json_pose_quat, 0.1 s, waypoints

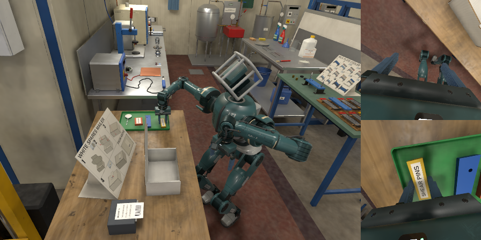R 293 -404 821, 0 1 -100, 91 -42 -1, 33. L 369 241 994, 0 0 -100, 0 -100 0, 110. Base. Camera 1006 744 1721, -51 -67 -55, -81 58 5
{"right": {"position": [0.293, -0.404, 0.821], "rotation": [0.004, -0.842, -0.540, -0.002], "gripper": 0.033}, "left": {"position": [0.369, 0.241, 0.994], "rotation": [0.000, -1.000, 0.000, 0.000], "gripper": 0.110}, "base": [0.000, 0.000, 0.000]}

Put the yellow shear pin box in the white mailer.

{"right": {"position": [0.293, -0.404, 0.833], "rotation": [0.003, -0.838, -0.546, -0.002], "gripper": 0.031}}
